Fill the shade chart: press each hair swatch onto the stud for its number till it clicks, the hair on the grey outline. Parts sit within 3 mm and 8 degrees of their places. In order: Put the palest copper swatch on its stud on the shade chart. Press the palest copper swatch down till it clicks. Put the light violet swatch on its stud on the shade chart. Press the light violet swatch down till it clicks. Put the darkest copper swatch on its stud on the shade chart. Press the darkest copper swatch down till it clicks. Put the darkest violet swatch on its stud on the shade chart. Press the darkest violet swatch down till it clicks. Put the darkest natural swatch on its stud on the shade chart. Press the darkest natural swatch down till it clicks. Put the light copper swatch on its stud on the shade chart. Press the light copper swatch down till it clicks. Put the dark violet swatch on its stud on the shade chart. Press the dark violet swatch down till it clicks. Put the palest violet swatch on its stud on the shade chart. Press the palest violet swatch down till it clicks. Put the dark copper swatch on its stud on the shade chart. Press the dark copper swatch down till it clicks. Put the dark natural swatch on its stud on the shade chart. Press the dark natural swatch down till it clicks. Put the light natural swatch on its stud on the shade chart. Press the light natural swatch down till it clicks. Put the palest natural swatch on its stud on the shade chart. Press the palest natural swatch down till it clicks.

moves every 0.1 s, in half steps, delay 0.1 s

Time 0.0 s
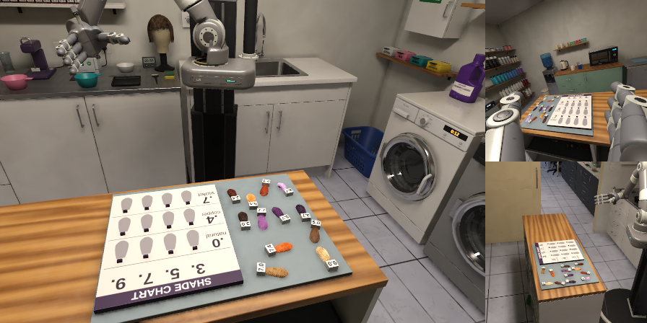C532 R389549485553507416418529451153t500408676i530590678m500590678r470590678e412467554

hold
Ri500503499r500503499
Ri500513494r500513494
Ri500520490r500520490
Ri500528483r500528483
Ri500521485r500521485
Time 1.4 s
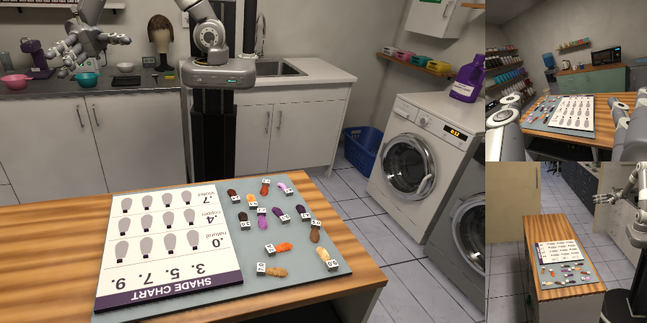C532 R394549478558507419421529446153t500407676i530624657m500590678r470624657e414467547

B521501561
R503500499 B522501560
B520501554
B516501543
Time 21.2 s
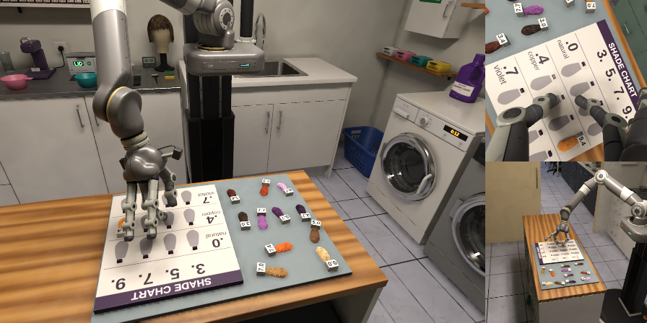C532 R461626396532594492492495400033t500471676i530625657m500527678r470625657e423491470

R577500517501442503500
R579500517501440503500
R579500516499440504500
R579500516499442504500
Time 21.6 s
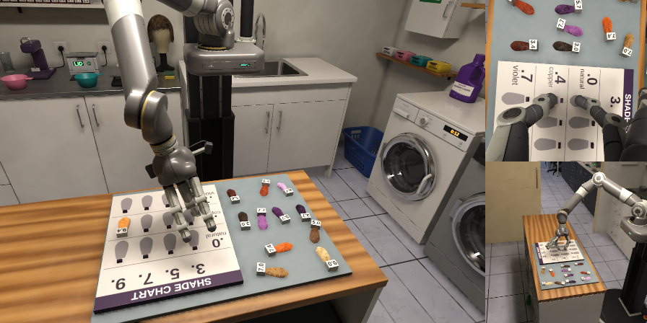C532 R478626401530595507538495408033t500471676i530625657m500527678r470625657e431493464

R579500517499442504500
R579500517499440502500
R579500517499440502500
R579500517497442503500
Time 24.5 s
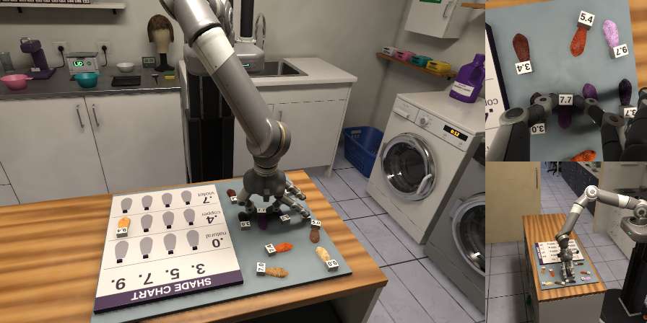C532 R521642416503597524600496504025t500475676i530625657m500522678r470625657e466507448

R496468501500504500500t500503499i500499501m500494498r500499501
R481452500500518500500t500507497i500493506m500489495r500493506
R466446501500536500500t500510496m500485494
R449460499500550500500i500492506r500492506
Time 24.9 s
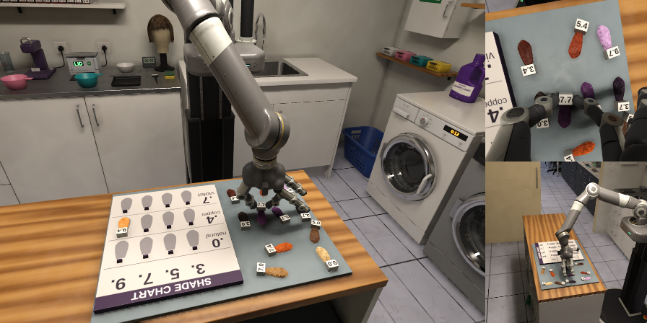C532 R518634416506597523600496494022t500476676i530621660m500520678r470621660e460499452

R439478499500558500500t500510497i500492506r500492506e436470524
R437492499501560498500i500492506r500492506
R436498501501560498500i500492505m500485495r500492505
R434500500500560500500i500492505r500492505
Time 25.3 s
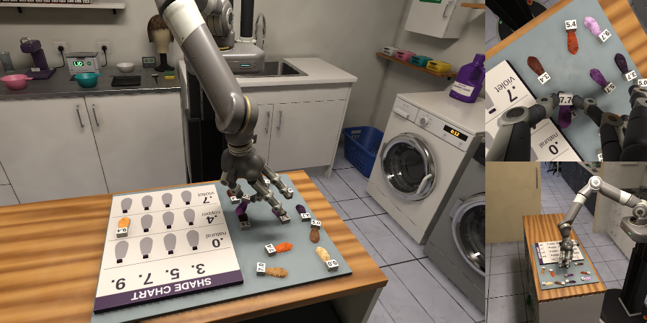C532 R505630416516597518587495451021t500476676i530612667m500520678r470612667e447492457

R436500501500560500500i500492505r500492505
R436500501500560500500i500492505r500492505
R436500501500560500500i500492505r500492505
R438500501500560500500
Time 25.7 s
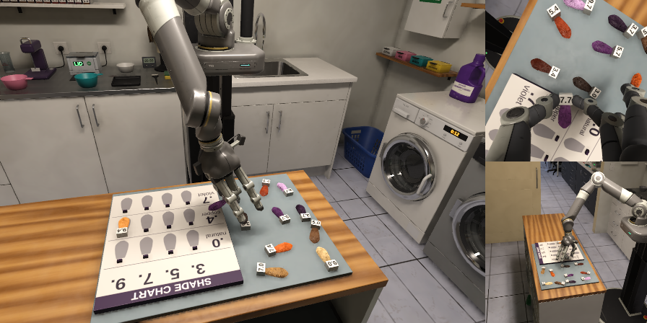C532 R491630416522597509555495417021t500477676i530602673m500520678r470602673e438487463

R438500501500560500500
R437500499499560502500
R439500499499560502500
R440500502500560500500
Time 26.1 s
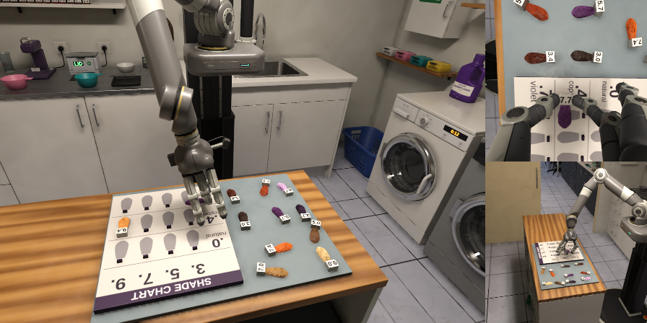C532 R477630416523597498511495401021t500477676i530598676m500520678r470598676e435481468

R438500501500560500500
R436500501499558502500
R439500499499558502500
R441500500500560500500
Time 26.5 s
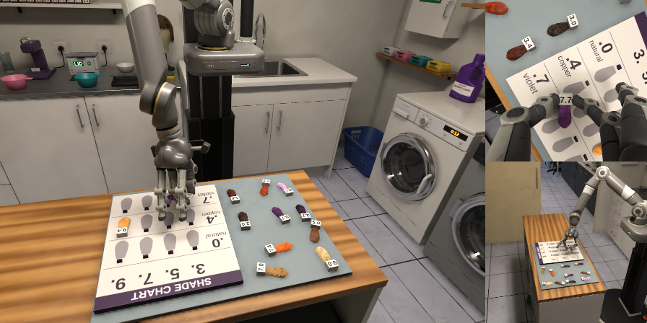C532 R464630416520597489470495405021t500477676i530598676m500520678r470598676e434477471

R439498499500560500500
R439500499499560502500
R441502500499560502500
R441506498501560503500
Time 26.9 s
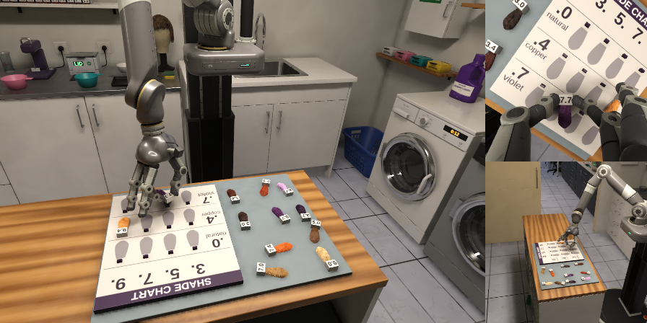C532 R448630415511597480426495433021t500477676i530598676m500520678r470598676e437474472

R443512499502558501500
R456516499500550500500
R468518499499538502500
R485512501499520502500
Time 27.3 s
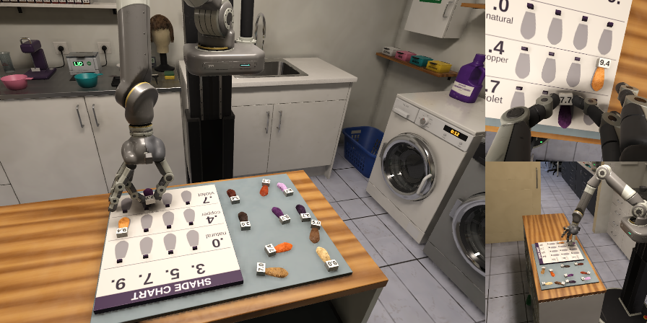C532 R437633415503597478405496469021t500477676i530598676m500520678r470598676e441475469

R497508501
hold
hold
hold
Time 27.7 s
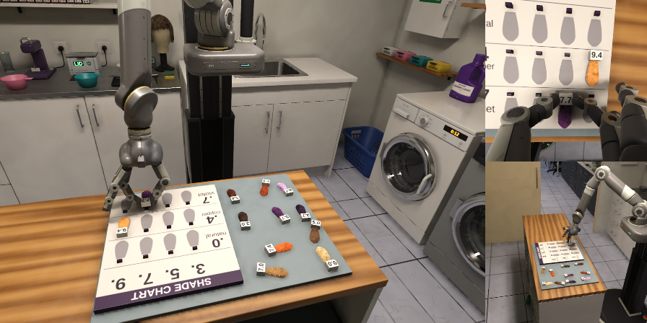C532 R435634415501597477403495474021t500477676i530598676m500520678r470598676e441476468

R500508500501500503500
R496516499
R498516499500502500500
R498514499
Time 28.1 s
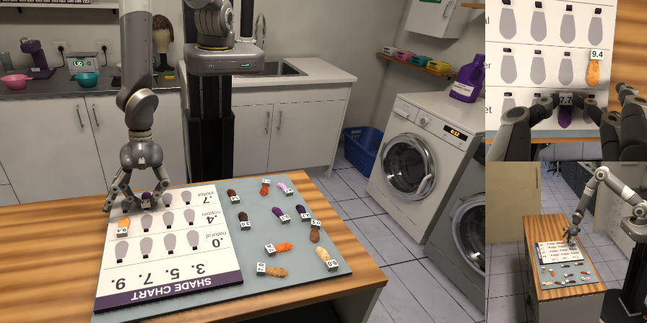C532 R435636415500598478404494474021t500477676i530598676m500520678r470598676e442477467

R500510500
R500506500
hold
hold
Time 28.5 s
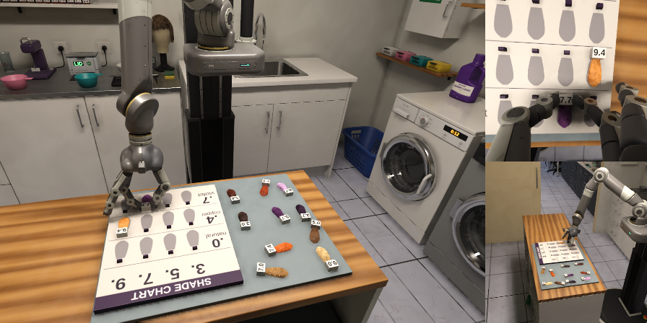C532 R435639415500598478403494475021t500476676i530598676m500520678r470598676e441479466

R500500500
hold
Rt500507498i500501499m500489496r500500499
Rt500502499i500500499m500496499r500500499
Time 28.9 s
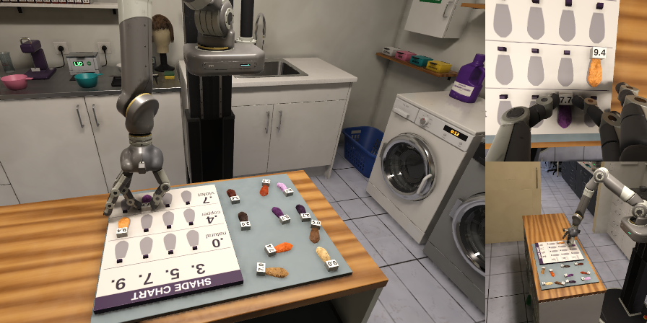C532 R435639415500598478403494475021t500476676i530598676m500520678r470598676e441479466

R500502500t500499500i500500501m500501500r500501500
Rt500498500i500500501m500502500r500501500
Rt500497500m500503500
Rt500496500i500502499m500504500
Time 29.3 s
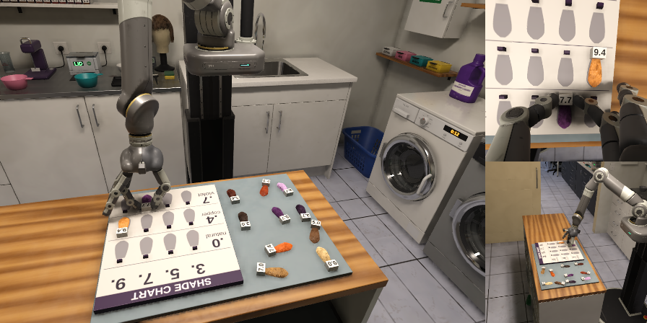C532 R435639415500598478403494475025t500474676i530599676m500522678r470599675e441480466

Rt500496500i500502499
R500494500i500504498
R500488500t500497500i500503498
R500478500t500499500i500506496m500501500r500511494
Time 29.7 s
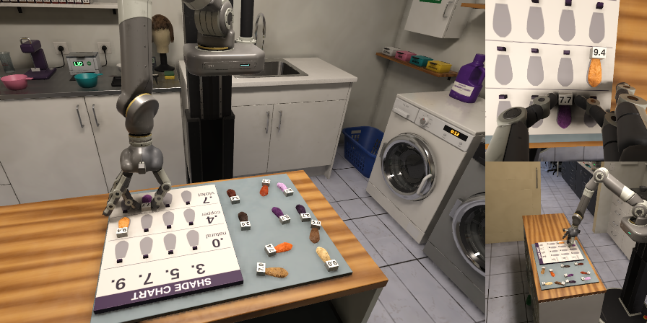C532 R435639415500598478403494475032t500471676i530599676m500526678r470598675e441479466

R498474499t500501500i500514491r500516490
R483480494t500501500i500524483r500519487
R469488487i500521485r500516488
R467498484i500511492r500511491
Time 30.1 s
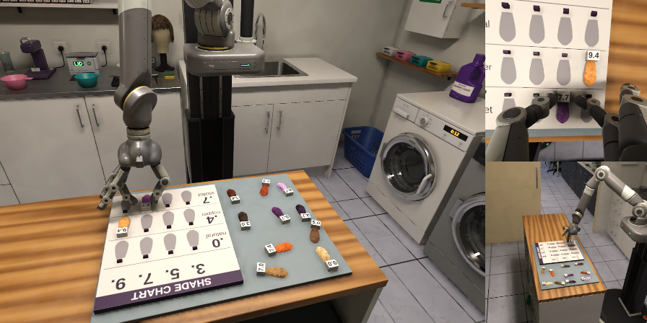C532 R433634414500597478403494475033t500471676i530615665m500526678r470615665e440476469

R474508489i500505495r500506495
R487516493i500504496r500503497
R497518497i500505496r500502498
R498522499i500505496
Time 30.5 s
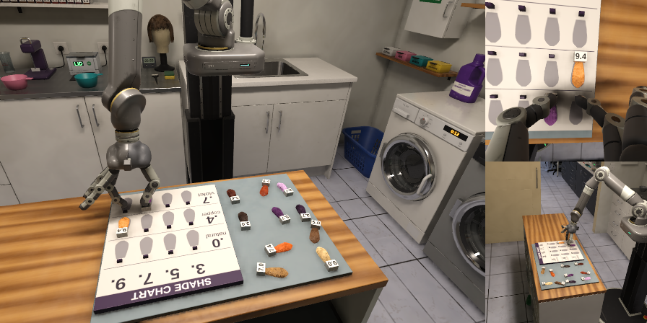C532 R428635412500598478403495475032t500471675i530620661m500527678r470623658e438479468

R498528499t500499501i500504496
R496528499
R496526501t500497503i500502498
Rt500496503i500504496
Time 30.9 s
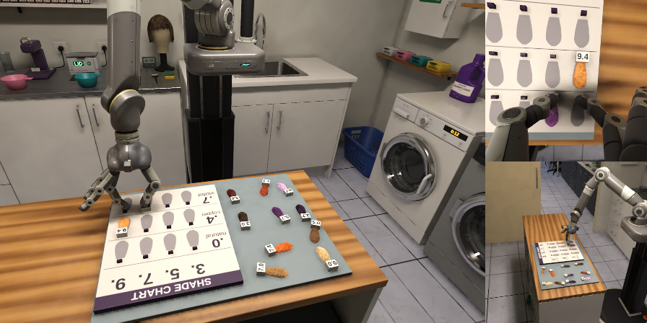C532 R429636411502598478403496475031t500473674i530621660m500527678r470624657e436480468

hold
R496522501t500496503
R496504501t500495504i500503497
R500484500
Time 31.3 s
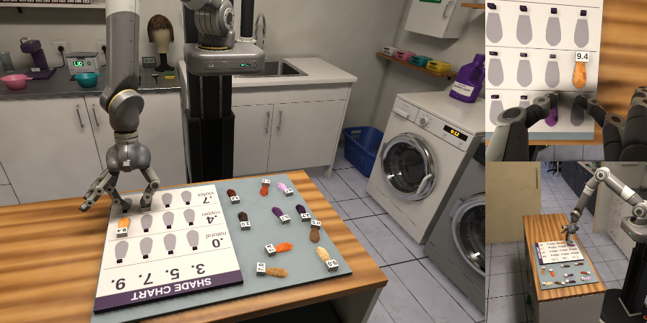C532 R428635412502598478403497475032t500472675i530622660m500527678r470624657e436479469

R521466507497500503500t500497502i500503497
R545454518495498502500t500501499
R567462526494498500500t500502498
R583480530492498499500t500502498i500503497
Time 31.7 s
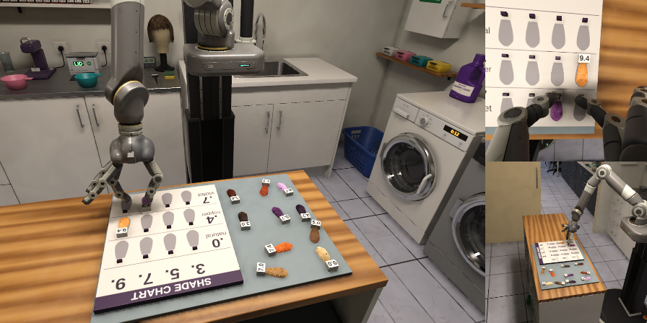C532 R433629413501597476403495475035t500468678i530621661m500527678r470624657e440473471

R589494532492498497500
R590498534492498497500
R592500535492498497500i500503497e543488494
R592500535492498497500
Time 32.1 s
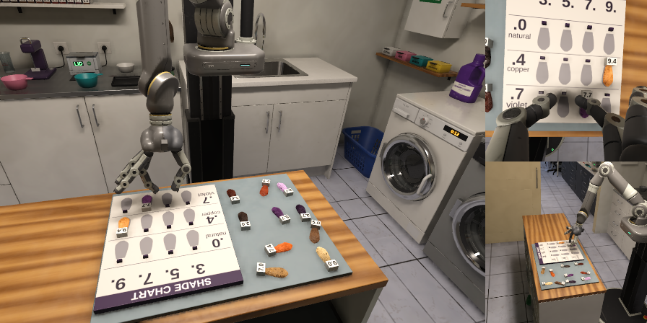C532 R452626420503596470404495474033t500470676i530620662m500527678r470624657e448467473

R592502535492496497500i500503497
R590502534492496497500i500506495
R590502534495498496500
R590504532495498496500i500505496
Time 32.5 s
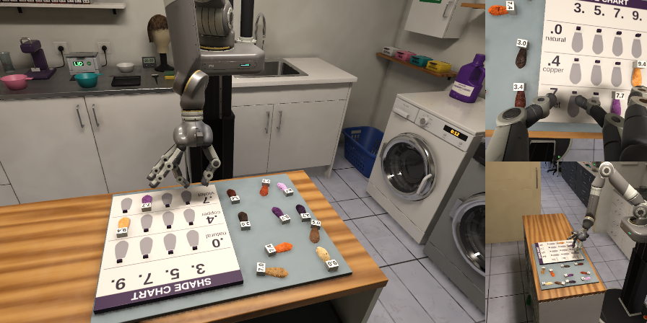C532 R475626429505593464404495472033t500470676i530620661m500527678r470624657e462465470

R589516532492498497500i500503497
R582528531492498497500
R563534525494498498500
R543532517494498498500
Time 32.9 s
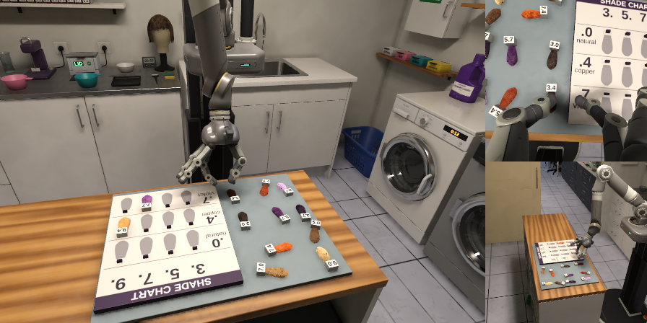C532 R494631436508591460405495471033t500470676i530624657m500527678r470624657e472471464

R520524509
R506514502
hold
hold
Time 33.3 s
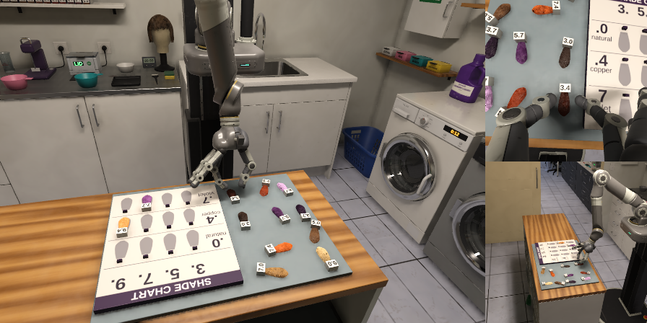C532 R498635437508590458405495470033t500470676i530625657m500527678r470624657e473476461

hold
R506508483501500498500
R510520465501498498500
R509530469
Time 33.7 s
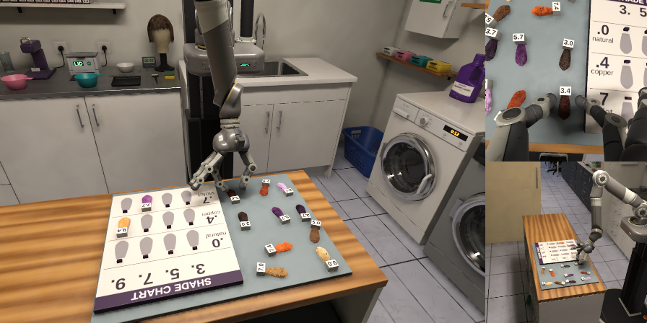C532 R499637433509590458405496470033t500470676i530625657m500527678r470624657e473478460

R506532483
R502526494
R500516500
hold
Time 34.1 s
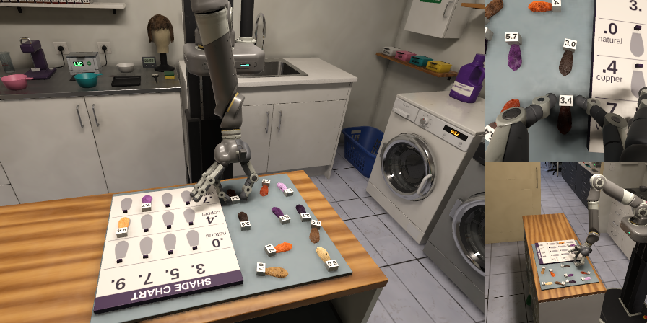C532 R500643431510590458405496469033t500471676i530625657m500527678r470624657e474483457

R498504499
hold
hold
R500500500t500504501m500494500
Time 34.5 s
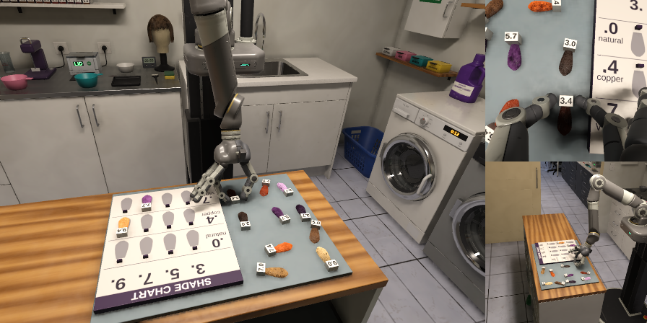C532 R500643431510590458405496469033t500471676i530625657m500527678r470624657e473484457

hold
R500498500t500505500
R498496499t500506500m500494500
R498484499t500506500m500494500
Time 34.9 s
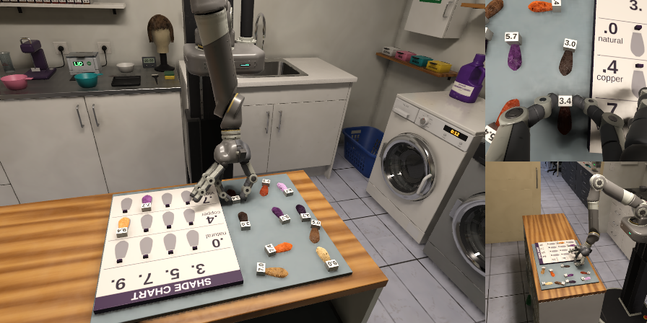C532 R500642431510590458405496470024t500474676i530625657m500521679r470624657e473483457

R497470497t500503499i500499501m500495498r500499501
R485450484t500506497i500494505m500490495r500496504
R468438470502502501500t500509496i500493506m500484493r500493506
R452454451502504501500i500492506m500485494r500492506
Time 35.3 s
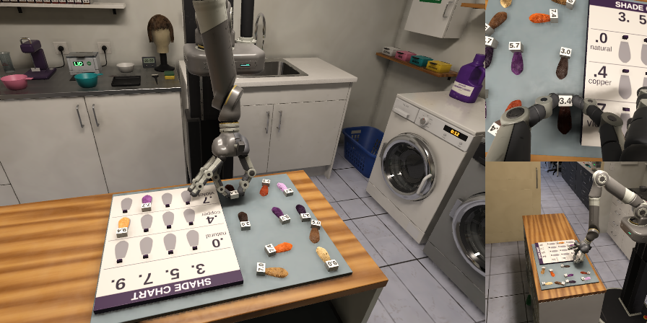C532 R498634429509590458405496470022t500475676i530621660m500520678r470623659e473476461

R439480438501504503500t500510497i500492506r500492506
R435496432i500492506r500492506
R435500432502502501500i500492505r500492505
R434504434502504501500i500492505r500492505
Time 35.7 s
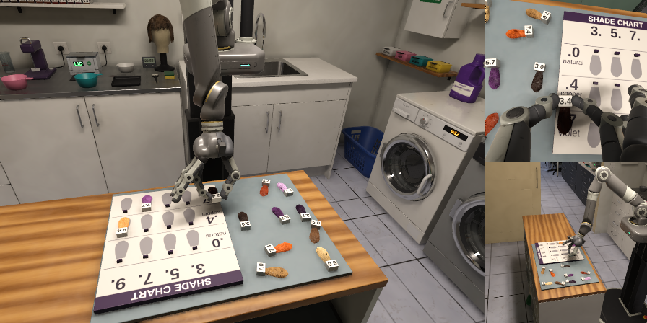C532 R482630413507591460404495472021t500476676i530611668m500520678r470611667e464472465

R436508437i500492505r500492505
R449514448499502502500i500492505r500492505
R464518464499502502500i500492505r500492505
R483516481i500493503m500485495r500492504
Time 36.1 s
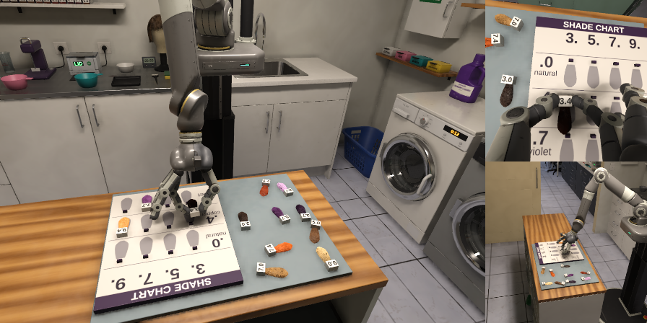C532 R471633401506591460404495474021t500476676i530601674m500520678r470601673e458477462

R496510494
hold
Ri500498501r500498501
hold
hold
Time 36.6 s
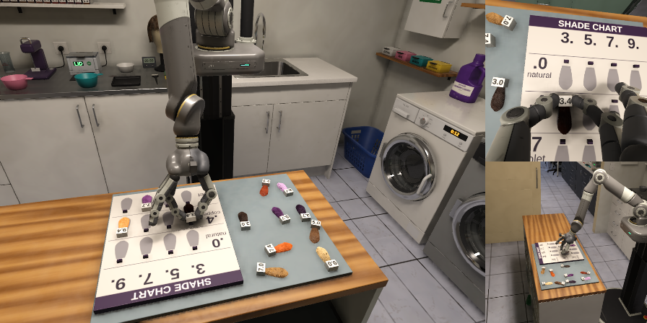C532 R470634401505591460404494474021t500476676i530595676m500520678r470595676e457478462

R499510502500506500500
R497518501500510500500
R500518500
R500514500
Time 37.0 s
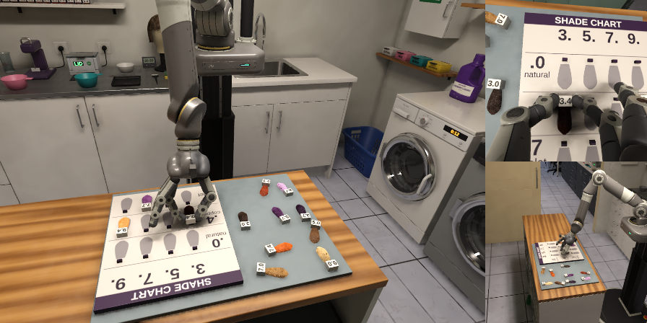C532 R470637401504591460403494478021t500476676i530595676m500520678r470595676e458480460

R500510500
R500506500
hold
hold
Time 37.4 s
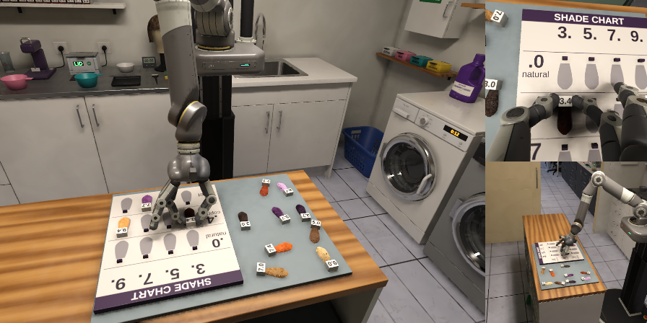C532 R470639401504591460403494478021t500476676i530595676m500520678r470595676e458482459

hold
R500502500t500505498m500492497
Rt500501500m500499500
Rt500498500m500501500
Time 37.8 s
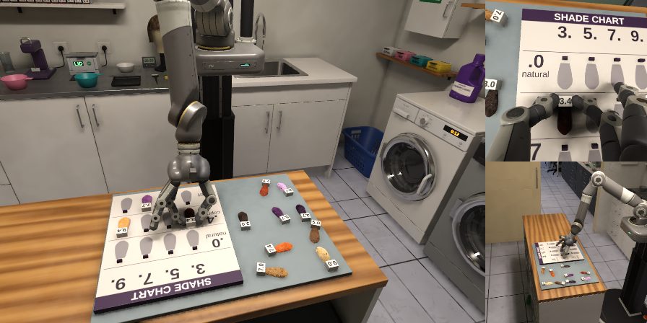C532 R470639401504591459403494478022t500475676i530595676m500520678r470595676e458482459

Rt500497500m500503500
Rt500496500m500504500
R500500500t500496500i500509496m500506500r500508496
R500494500i500518490m500504500r500517491
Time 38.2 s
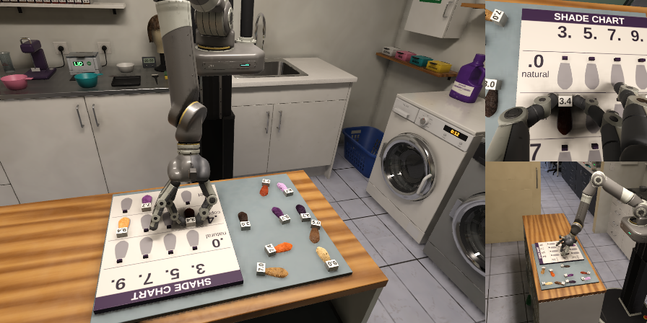C532 R470639401504591459403494478030t500472676i530597676m500525678r470597676e458482459

R500488500t500499500i500519489r500517490
R500480500i500516489r500516489
R497474501i500513490r500513490
R484478497i500509492r500511491
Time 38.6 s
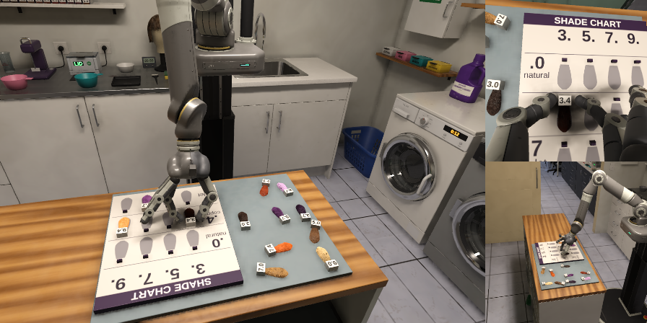C532 R470635401504591459403494478034t500470676i530618662m500527678r470617663e459478461

R469488493i500506495
R465498492r500504497
R471506492
R486516497
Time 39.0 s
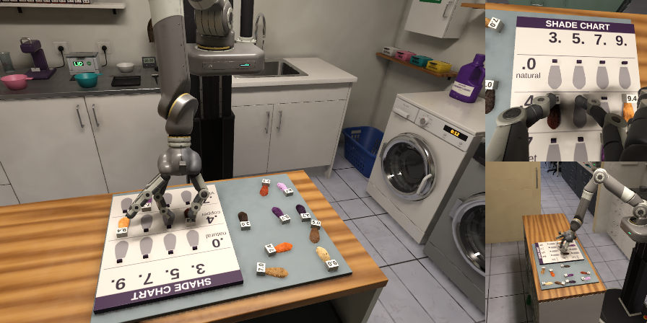C532 R463634399504591459403494478034t500470676i530624657m500527678r470625657e453479462

R496522499
R498522499
R497530501
hold
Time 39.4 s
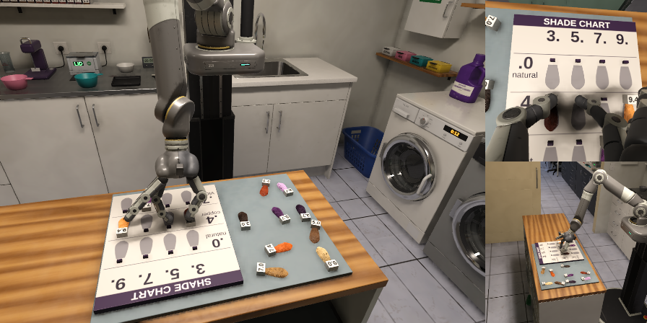C532 R463636399505591459403496478031t500473674i530624657m500527678r470625657e451481462

hold
R496504501t500497503
R500482500
R522462504t500498502
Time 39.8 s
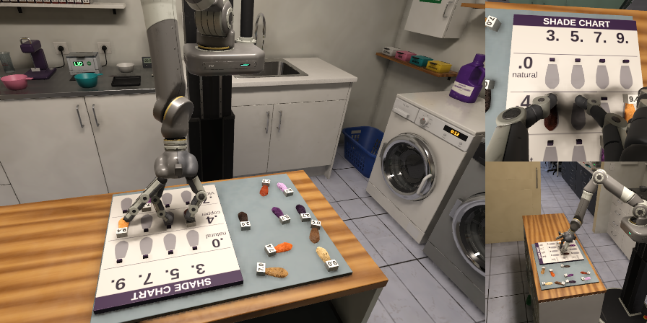C532 R463634399505591460402496478034t500470676i530624657m500527678r470625657e451479463

R549448511501502504500t500500499
R576460519503504503500t500501499
R595480519
R601494521502502501500
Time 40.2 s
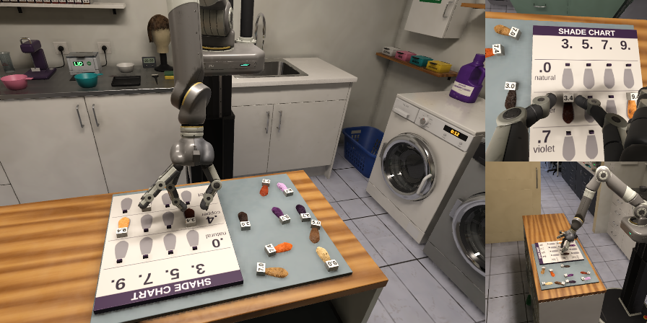C532 R478626402503592461402495480033t500470676i530624657m500527678r470625657e469470465

R602498524504502501500
R605498522502504501500
R605500522502504501500
R602500524
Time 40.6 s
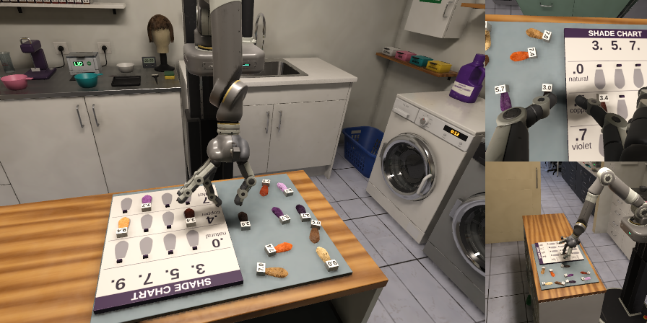C532 R501626408502593462402495483033t500471676i530624657m500527678r470625657e492469468

R602500524502502501500
R603500522502502501500
R605500522502502501500
R602500524504502501500
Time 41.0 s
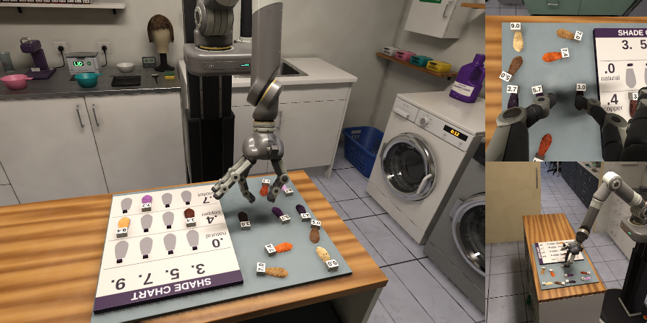C532 R524626413501593464401495484033t500471676i530624657m500527678r470625657e517471477

R602504524502502501500
R603516522503504499500
R594528521e589546553
R573534515e564546534
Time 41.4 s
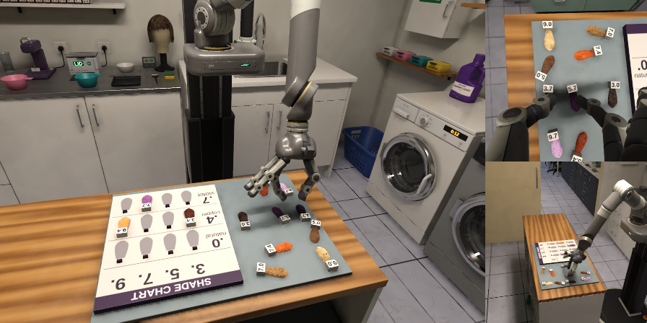C532 R547629418501594466401496487033t500471676i530624657m500527678r470625657e539478490

R547536510500502500500e543540517
R521526505
R506514502
R500506500
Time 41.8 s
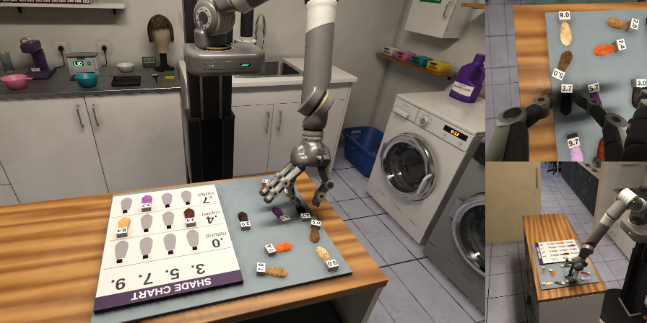C532 R553635419500594466401496488033t500471676i530624657m500527678r470625657e546485493

hold
hold
hold
R497506484502498501500
R494516470
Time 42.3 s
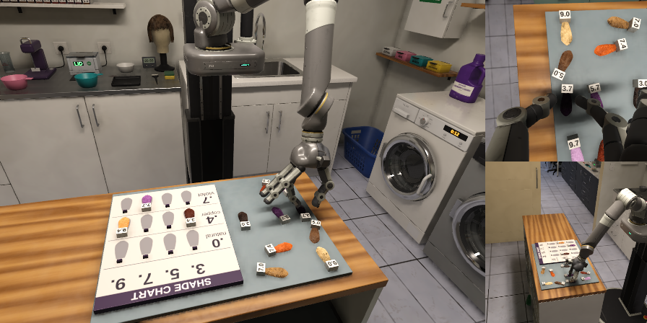C532 R553635419500594466401496487033t500471676i530624657m500527678r470625657e545486491

R495528473
R501534485
R501526496
R500516500
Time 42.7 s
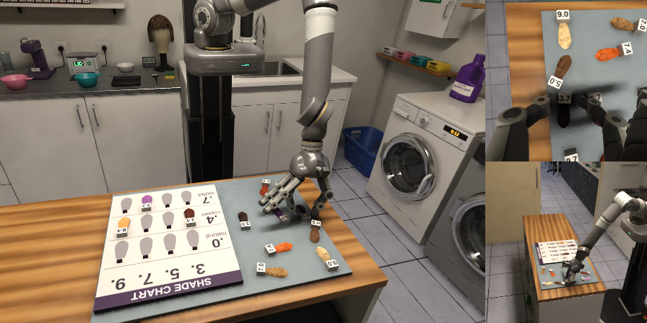C532 R553642414500594467401495486033t500471676i530624657m500527678r470625657e545492487

R498508499
hold
hold
R500500500t500504500m500495500
